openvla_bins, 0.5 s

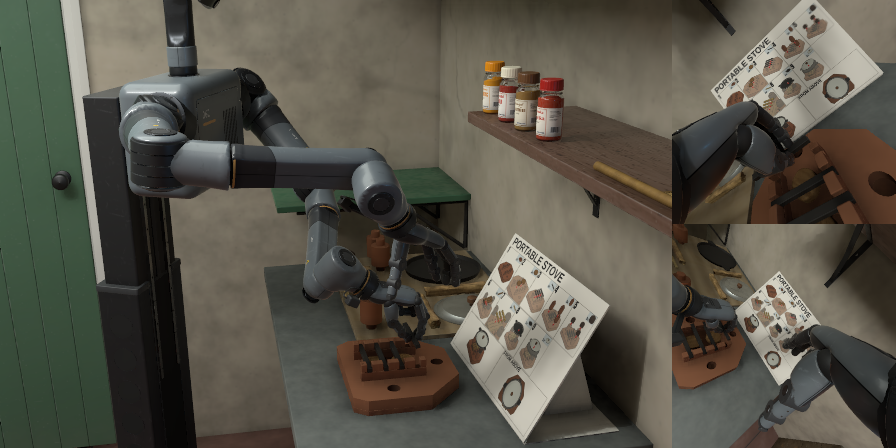R 144 106 1394, 3 95 31, 79 -21 57, 96, tips 17 -13 122, 29 106 123, 6 107 125, -18 107 121. L 161 232 1665, 30 89 34, -94 33 -4, 5, tips 17 -36 123, 24 -57 124, 6 -57 125, -14 -42 57. Base. Camera 845, -3 -95 -31

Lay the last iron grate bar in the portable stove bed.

128 128 128 128 128 128 255 128 128 128 128 128 128 128 128 128 128 128 128 129 139 128 128 128 128 0 128 128 128 128 128 128 128 128 128 128 128 128 128 128 128
